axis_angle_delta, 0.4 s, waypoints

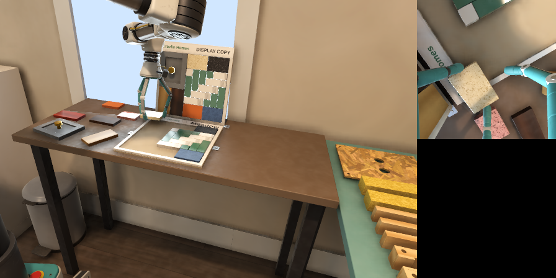R 477 -393 47, -16 4 -99, -26 96 8, 85, tips 0 -51 199, 36 21 199, -46 28 199. Base. Camera -523 -582 477, 88 -4 -47, -2 -100 5

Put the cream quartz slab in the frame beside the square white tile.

position: -3.5 -8.6 0.0; rotation: -0.28 0.16 -0.95 1.2; gripper: 7.0; thumb: 0.0 0.7 0.0; index: -0.2 -0.1 0.0; middle: 0.9 -1.0 -0.1
base: 0.0 0.0 0.0
